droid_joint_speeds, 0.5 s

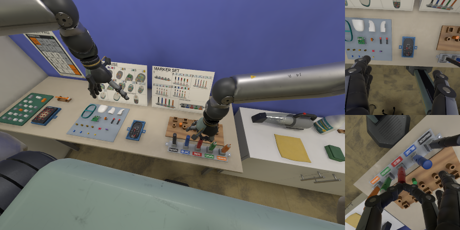R joints 104 23 -111 123 -71 2 131, 399 -79 171, 1 0 -100, 55 84 0, 0, tips 0 -7 143, 23 81 144, 0 5 146, -23 80 144. L joints 147 60 -138 116 -82 24 -134, 445 378 329, 0 0 -100, 0 -100 0, 126, tips 0 76 145, 23 -74 147, 0 -74 147, -23 -74 147. Torso joints 810. Base. Camera 123 17 707, 57 12 -81, 21 -98 0

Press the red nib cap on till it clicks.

[0.00, 0.00, 0.00, 0.02, 0.00, -0.01, 0.02, 1.00, 0.000, 0.000, 0.000, 0.000, -0.002, 0.001, 0.000, 0.000, 0.000, 0.000, -0.004, 0.002, 0.01, 0.01, 0.00, 0.01, -0.01, 0.00, 0.00, 0.00, 0.000, 0.000, 0.000, 0.000, 0.000, 0.000, 0.000, 0.000, 0.000, 0.000, 0.000, 0.000, 0.001, 0.000, 0.000, 0.000]
